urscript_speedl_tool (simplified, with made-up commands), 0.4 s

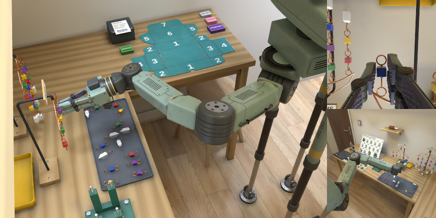R -356 768 800, -93 20 -31, 31 0 -95, 16. Base. Camera 983, -3 71 71, 100 4 0

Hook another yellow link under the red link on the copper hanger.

speedl(in_tool([0.001, 0.000, -0.005, 0.00, 0.00, 0.00]), a=5)
rq_move(195)
set_base([0.000, 0.000, 0.000])
